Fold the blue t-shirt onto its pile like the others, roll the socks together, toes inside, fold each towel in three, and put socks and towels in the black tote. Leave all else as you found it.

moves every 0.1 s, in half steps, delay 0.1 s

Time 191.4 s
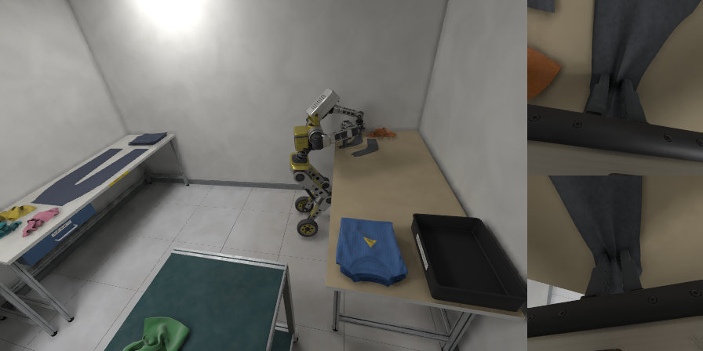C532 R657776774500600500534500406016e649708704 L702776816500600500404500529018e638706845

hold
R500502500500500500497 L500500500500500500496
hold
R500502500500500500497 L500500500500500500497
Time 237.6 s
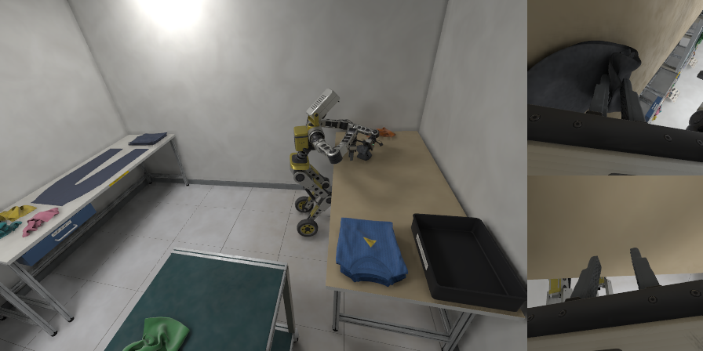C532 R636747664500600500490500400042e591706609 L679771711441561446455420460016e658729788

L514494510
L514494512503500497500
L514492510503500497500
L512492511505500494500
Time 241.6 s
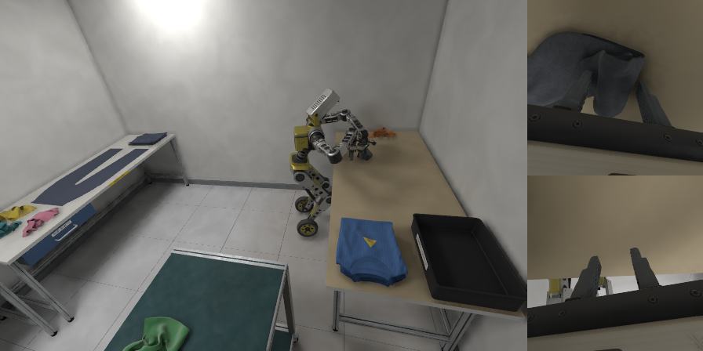C532 R636747664500600500490500400042e591706609 L677773709511599510427514433062e655700771

hold
hold
L500500500500500500497
hold
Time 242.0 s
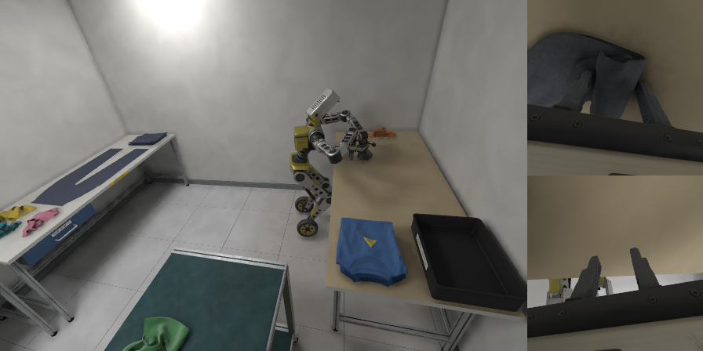C532 R636747664500600500490500400042e591706609 L677775709511599510427515433062e655702771

L500500500500500500497
hold
L500500500500500500497
hold
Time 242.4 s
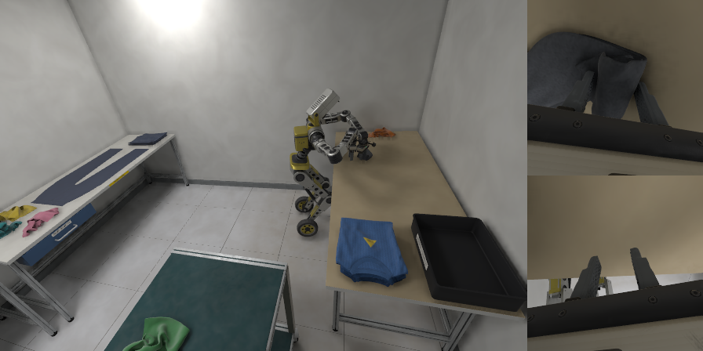C532 R636747664500600500490500400042e591706609 L677775709511599510427515433057e655702771

L500500500498500501497
hold
L500500500500500500497
hold
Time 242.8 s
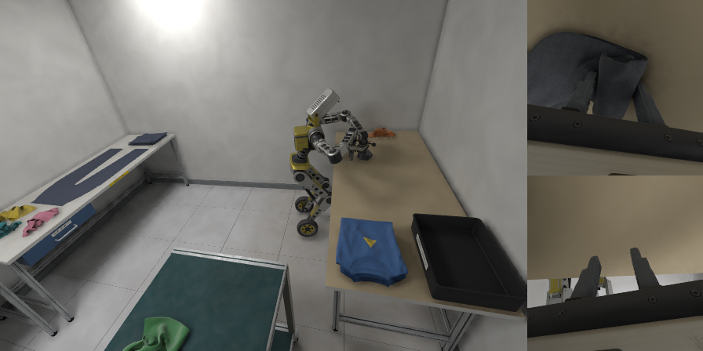C532 R636747664500600500490500400042e591706609 L677775709511599509427514433051e655701772

L500500500500500500497
hold
L500500500500500500497
hold
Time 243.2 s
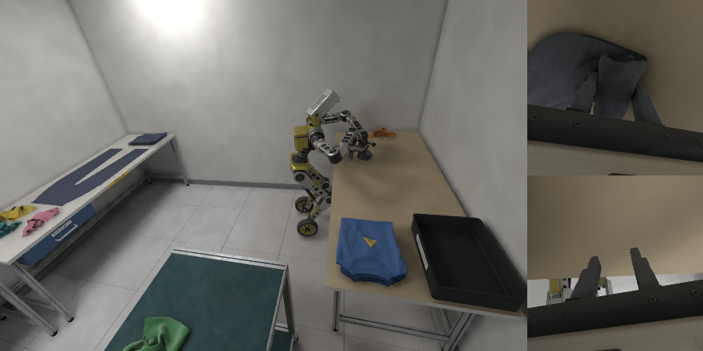C532 R636747664500600500490500400042e591706609 L677775709511599509427514433045e655701772

L500500500500500500497
hold
L500500500500500500497
hold
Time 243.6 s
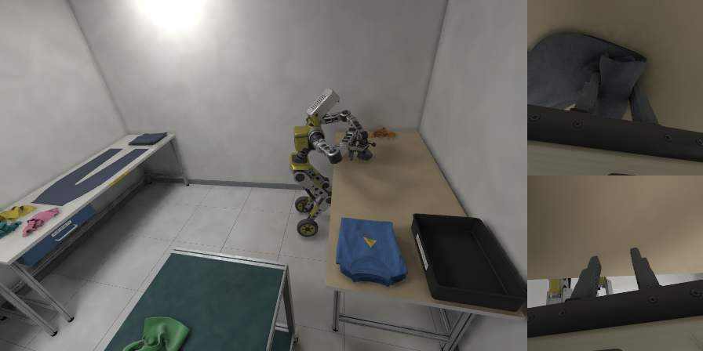C532 R636747664500600500490500400042e591706609 L677775709511599509427514433039e655701772

L500500500500500500497
hold
L500500500500500500497
hold
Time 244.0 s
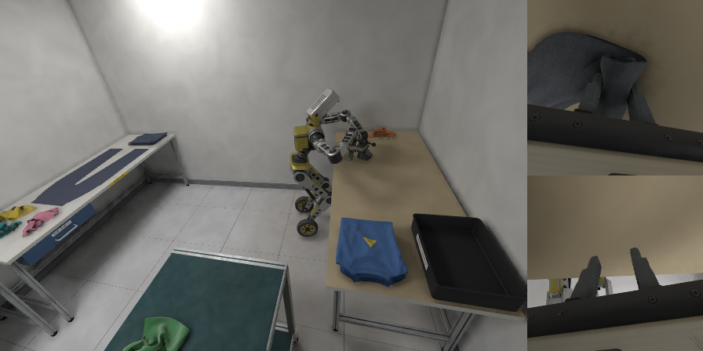C532 R636747664500600500490500400042e591706609 L677775709511599509427514433033e655701772

L500500500500500500497
hold
L500500500500500500497
hold
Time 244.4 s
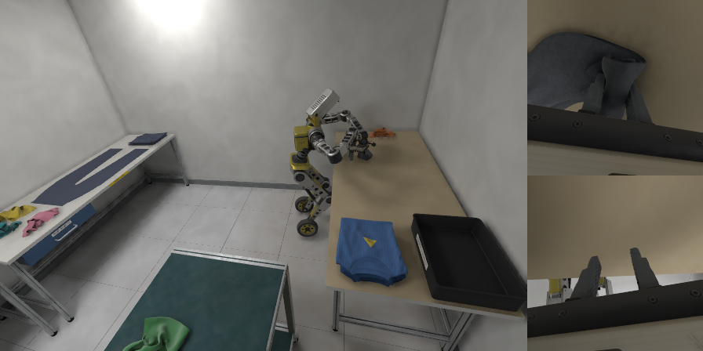C532 R636747664500600500490500400042e591706609 L677775709511599509427514433028e655701772

L500502500500500500497
hold
L500500500500500500497
L500500500
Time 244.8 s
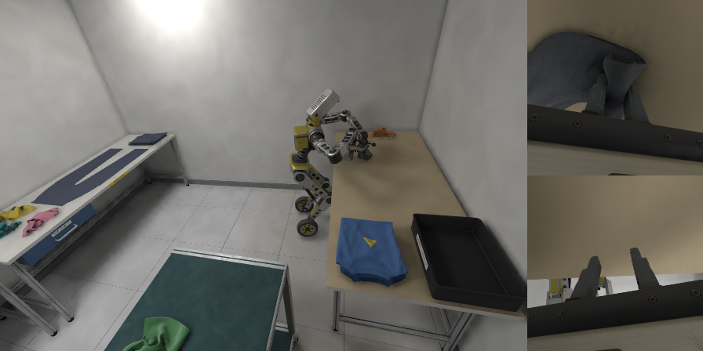C532 R636747664500600500490500400042e591706609 L677775709511599509427514433023e655701772

L500500500500500500497
hold
L500500500500500500497
hold
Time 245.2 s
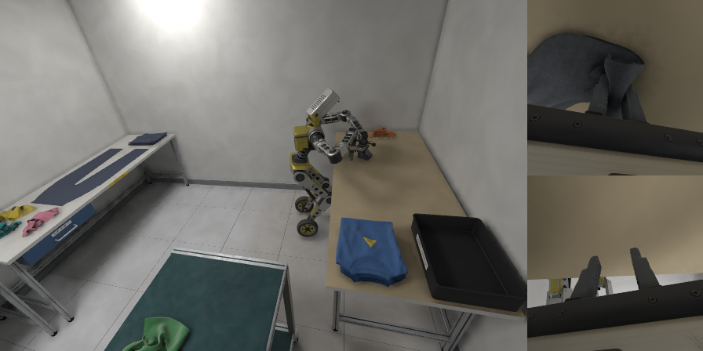C532 R636747664500600500490500400042e591706609 L677775709511599509427514433018e655701772

L500502500500500500497
hold
L500500500500500500497
L500500500
L500500500500500500497
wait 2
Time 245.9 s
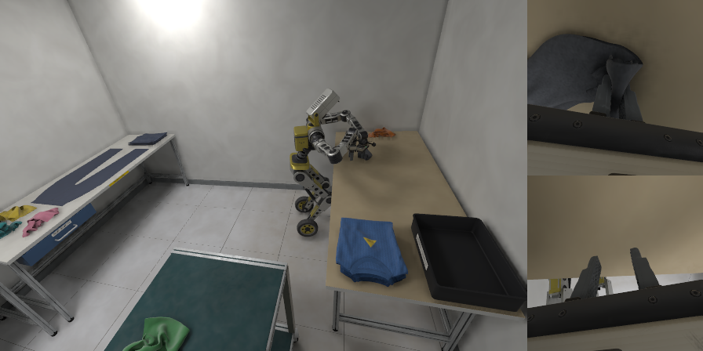C532 R636747664500600500490500400042e591706609 L677775709511599509427514433011e655701772

hold
L500502500500500500497
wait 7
L500492500494500508500
L500486500488498514500
L501482502486496515500
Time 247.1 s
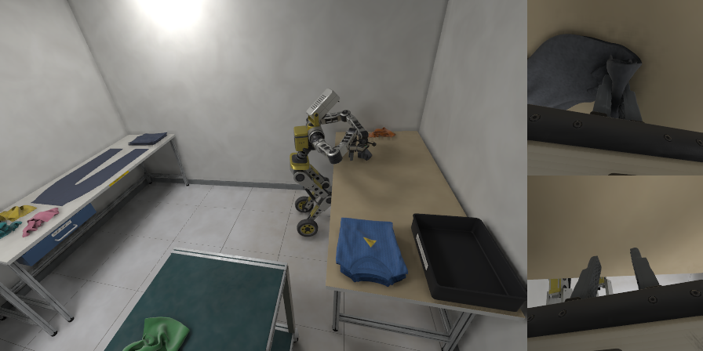C532 R636747664500600500490500400042e591706609 L677774709507600507427510433011e655702772

L500482500486498515500
L500482500486498515500
L501482502486496515500
L501484504482494518500
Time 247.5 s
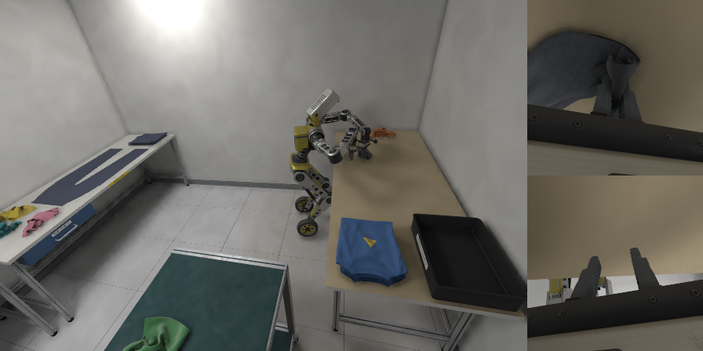C532 R636747664500600500490500400042e591706609 L677770709497600496428495431010e657703778

L504488505479492521500
L504490505477490522500
L504488505477492520500
L504486505477492520500
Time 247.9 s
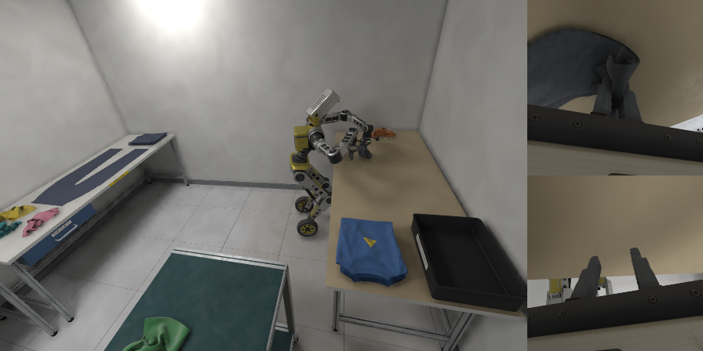C532 R636747664500600500490500400042e591706609 L678767710483596480435474429010e659706786

L504488505475490522500
L504488505475490522500
L504488507477492522500
L505492509478490517500
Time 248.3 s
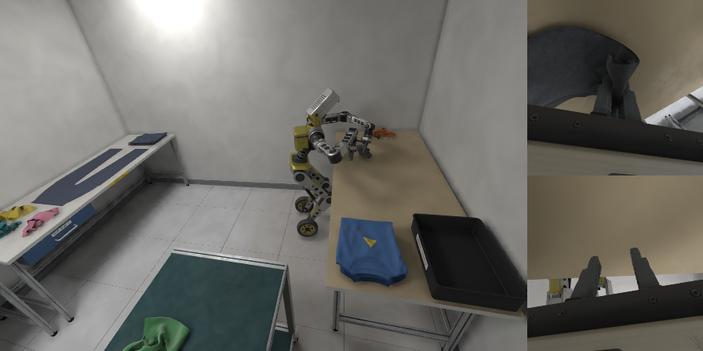C532 R636747664500600500490500400042e591706609 L678765711470588462445452432010e659712794

L508500512479488515500
L509502514481488514500
L509502514481488512500
L509502514479488513500
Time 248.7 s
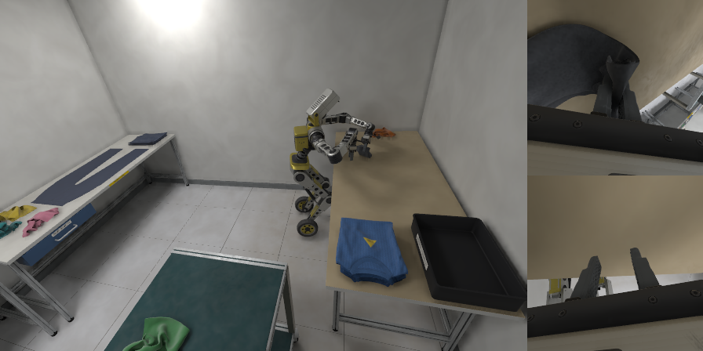C532 R636747664500600500490500400042e591706609 L680764714465577447457436436010e659718802

L509504516479486513500
L509504516481486512500
L509502514483488512500
L508508512488492508500
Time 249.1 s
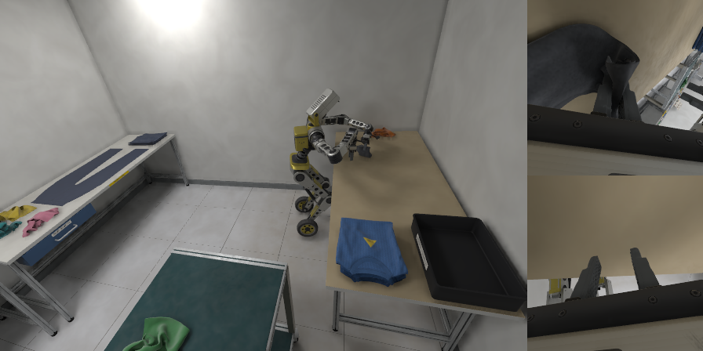C532 R636747664500600500490500400042e591706609 L682765717465565432469424443010e657725810

L507514510495492504500
L505516511499494502500
L505516511498494501500
L505518511498494501500
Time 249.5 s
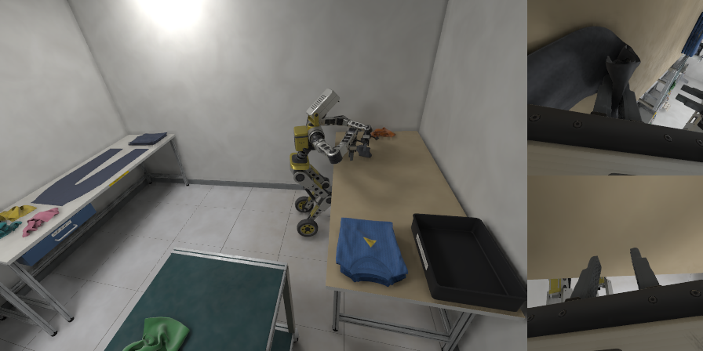C532 R636747664500600500490500400042e591706609 L683768720467561428474421445010e655728814

L505516511498494501500
L504510507
hold
hold
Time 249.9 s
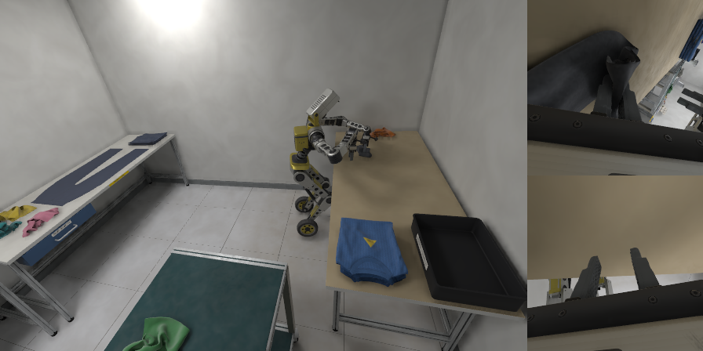C532 R636747664500600500490500400042e591706609 L684770722469560426476420445010e654730816

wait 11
L500500500500500500510
hold
hold
hold
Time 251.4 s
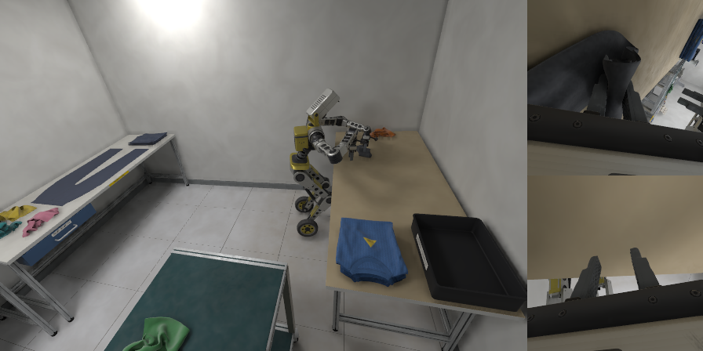C532 R636747664500600500490500400042e591706609 L684770722469560426476420445020e654730816

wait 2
L503494510
L508490519
L511486524502500499500
L509488522
L509486522
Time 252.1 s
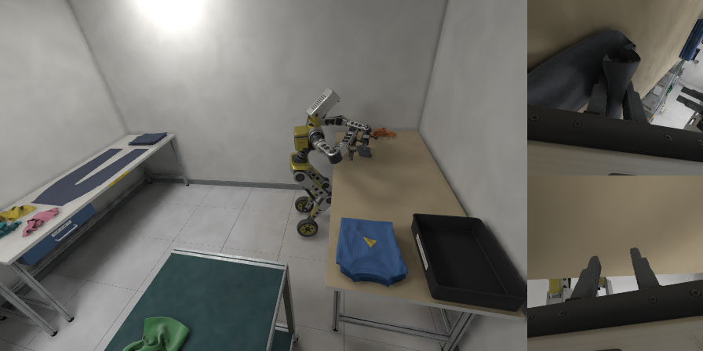C532 R636747664500600500490500400042e591706609 L686769725469561427476421444020e654729818

L509488522
L511488522502500499500
L511486522504498499500
L507482515513498494500e502464508
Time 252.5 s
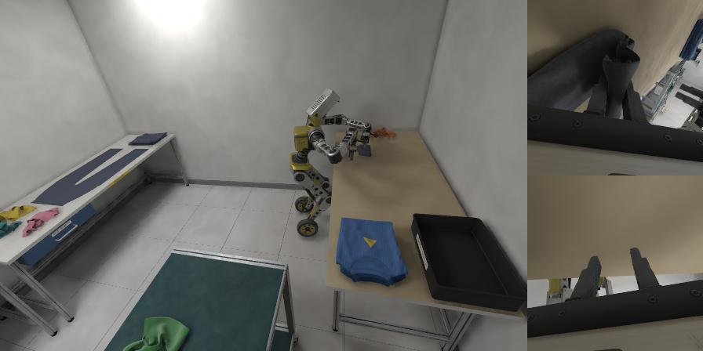C532 R636747664500600500490500400042e591706609 L688766729469561427476421444020e653727820

L502480508526496490500
L501478504532496488500
L501478504531496486500
L501476504531496486500
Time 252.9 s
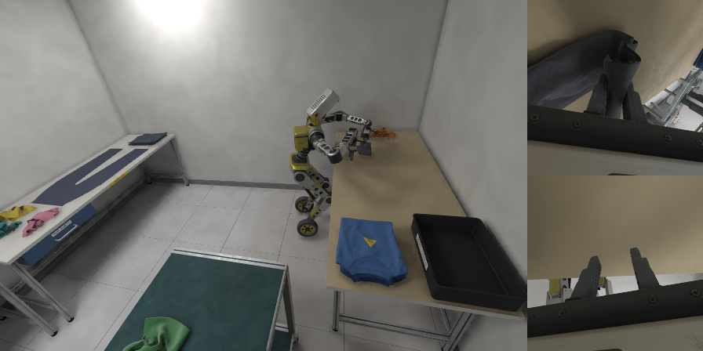C532 R636747664500600500490500400042e591706609 L689762732475574437473433431020e654718820

L499476504532494488500
L497486497533494490500
L494496487531494491500
L494502481529494491500
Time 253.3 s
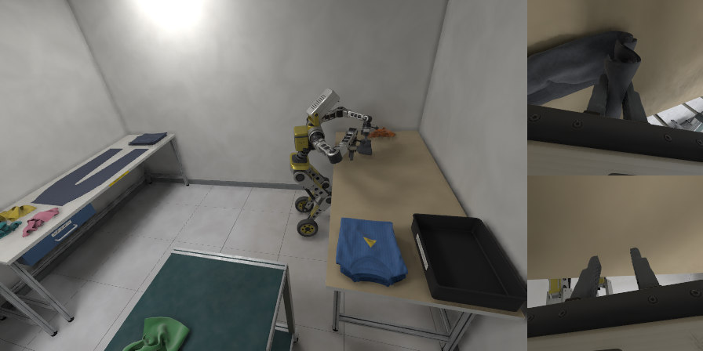C532 R636747664500600500490500400042e591706609 L688757732485588456471453416020e656707816

L492502481529494491500
L493500483531494493500
L493498483531492491500
L493498483529492491500
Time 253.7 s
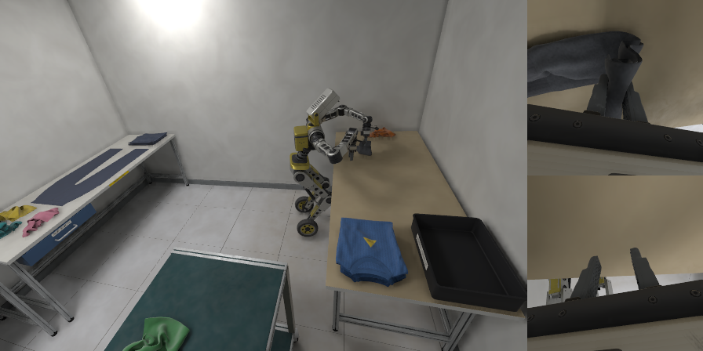C532 R636747664500600500490500400042e591706609 L687758729492597476473475407020e657700805

L493498483529494491500
L493498483531494493500
L493498483531494493500
L493498483529492491500
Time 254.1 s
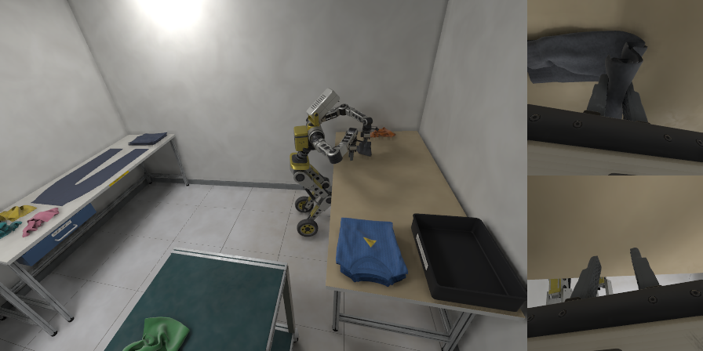C532 R636747664500600500490500400042e591706609 L686757725499600498477498403020e657694791

L491498484527494492500
L495498489517496495500
hold
L501500502
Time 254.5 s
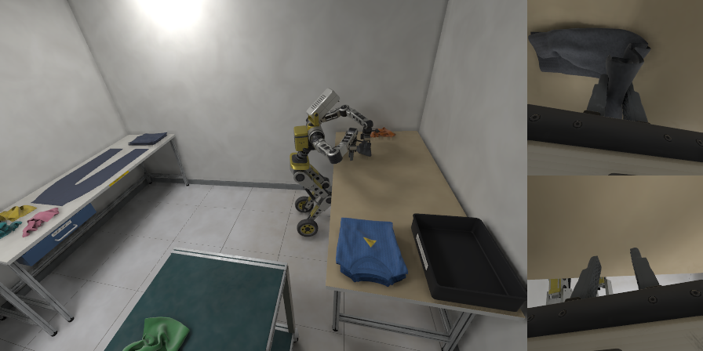C532 R636747664500600500490500400042e591706609 L684757722504599517481517403020e655692778

hold
hold
hold
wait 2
L500504500489502504490
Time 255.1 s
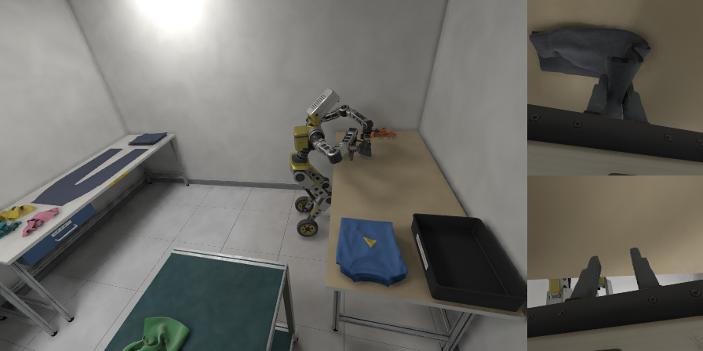C532 R636747664500600500490500400042e591706609 L684757722504599517482517403020e655692778

L501510498475504506500
L501512498467504508500
L499512498467504508500
L499510498469504507500
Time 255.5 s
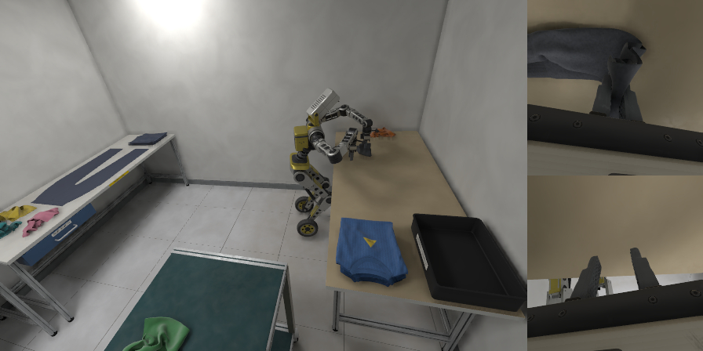C532 R636747664500600500490500400042e591706609 L684759721500600498479498402012e656694787

L499510498469504507500
L499508498467504508500
L499508498467504508500
L499508498469504507500
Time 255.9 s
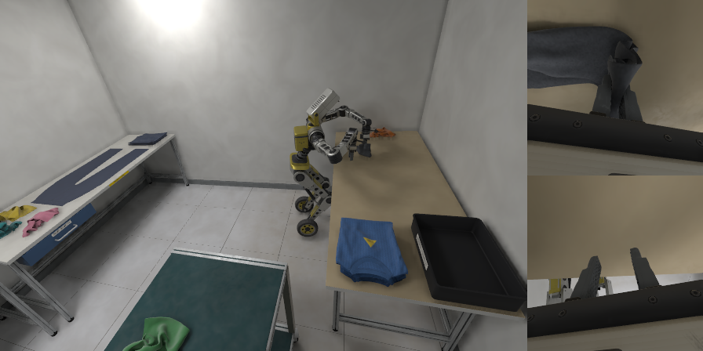C532 R636747664500600500490500400042e591706609 L684761721494597475477474406011e658700799

L499508498469504507500
L499508498469504509500
L502508499469504509500
L502512501471502507500
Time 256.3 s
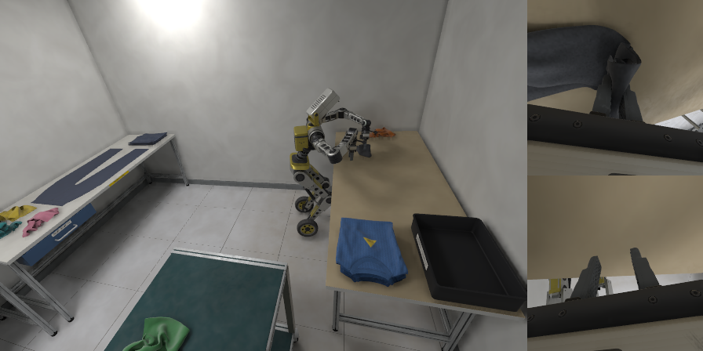C532 R636747664500600500490500400042e591706609 L684762721487588454476452415011e658708809

L501516502473502508500
L501516504475502508500
L501518504477502507500
L501518504477502507500
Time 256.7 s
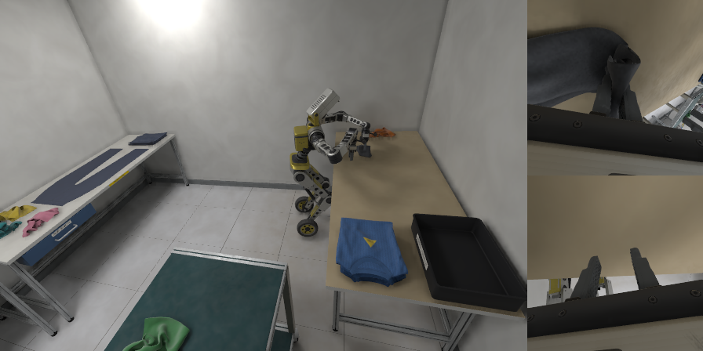C532 R636747664500600500490500400042e591706609 L684766721482576438478435427011e656718815

L501516504477504507500
L504516505477502507500
L504516505479502506500
L501510504487502504500
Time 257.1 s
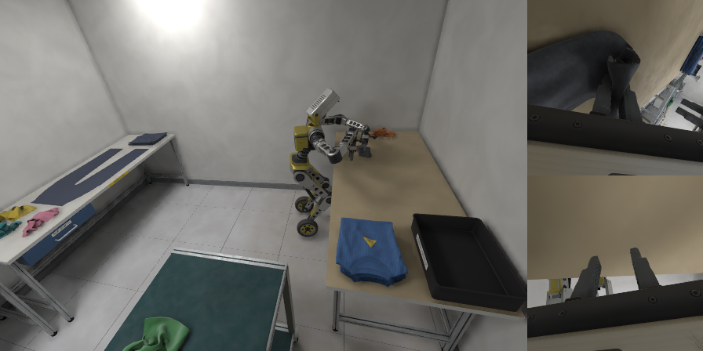C532 R636747664500600500490500400042e591706609 L685769722477564426481423439011e654727819

L501502502494500502500
L500500500
hold
hold
hold
